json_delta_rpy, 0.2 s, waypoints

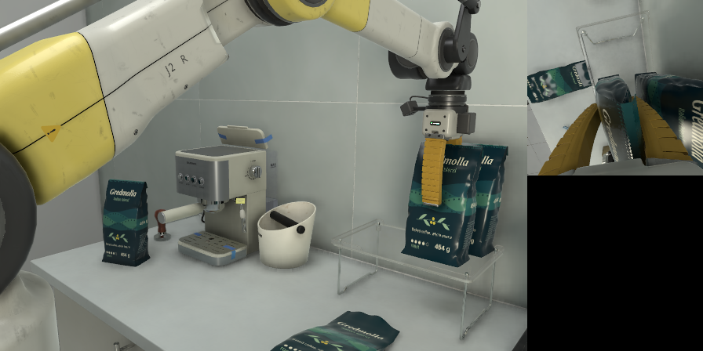R 553 -559 235, 0 0 -100, 70 -72 0, 48. Camera -223 -204 438, 98 -3 -19, -4 -100 0

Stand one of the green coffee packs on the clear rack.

{"arm": {"position": {"x": 0.0, "y": 0.6, "z": -4.1}, "grip": 0.39}}
